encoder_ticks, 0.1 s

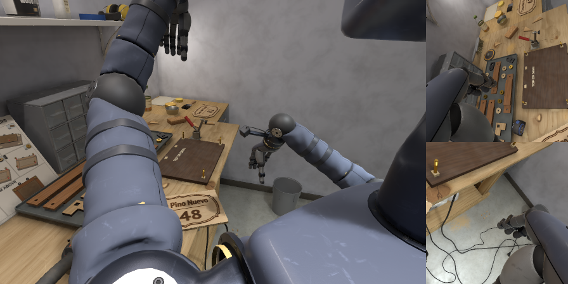R joints 53 27 -43 100 35 -101 53, 582 -144 126, -15 8 -99, 98 -15 -16, 96, tips 15 -12 123, 21 106 124, 4 106 125, -13 107 122, -28 104 102. L joints 105 7 -37 60 41 -115 30, 621 109 513, 0 0 -100, -100 0 0, 96, tips 15 12 123, 21 -106 124, 4 -106 125, -13 -107 122, -28 -104 102. Torso joints 740. Base. Camera -39 209 586, 86 -26 -45, -27 -96 4
2651,2352,1562,3186,2452,898,2651,96,15,-12,123,21,106,124,4,106,125,-13,107,122,-28,104,102,3242,2133,1625,2727,2519,738,2388,96,15,12,123,21,-106,124,4,-106,125,-13,-107,122,-28,-104,102,740,0,0,2048

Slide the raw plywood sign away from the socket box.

2676,2287,1497,3180,2384,897,2656,96,15,-12,123,21,106,124,4,106,125,-13,107,122,-28,104,102,3242,2133,1625,2727,2519,738,2389,96,15,12,123,21,-106,124,4,-106,125,-13,-107,122,-28,-104,102,740,0,0,2048
